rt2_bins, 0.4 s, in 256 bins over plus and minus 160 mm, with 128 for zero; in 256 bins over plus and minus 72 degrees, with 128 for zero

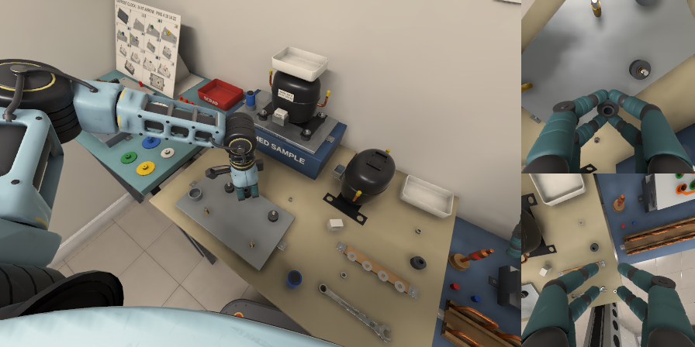R 315 -389 1035, 0 1 -100, -62 -79 -1, 24, tips 19 -20 131, 19 20 131, -19 20 131, -19 -20 131. L 426 128 864, 1 0 -100, 89 45 1, 0, tips 19 7 130, 19 -7 130, -19 -8 130, -19 7 130. Base. Camera 125 15 1380, 58 13 -80, 22 -97 0

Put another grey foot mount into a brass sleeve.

0 128 128 128 128 128 128 201 128 128 128 128 128 128 128 128 128 128 128 128 92 185 135 128 128 105 255 128 128 128 128 128 128 128 128 128 128 128 128 128 128 128
